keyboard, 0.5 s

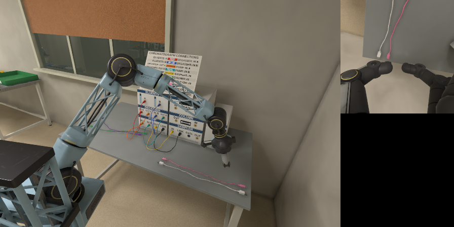R 319 616 693, 33 94 8, 9 -11 99, 18, tips 0 -22 158, 30 124 157, 0 19 160, -30 125 157. Base. Camera 774, 2 45 89, 100 -4 0

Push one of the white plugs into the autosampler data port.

> d53 f54 s48 k1 e12 l1 x1
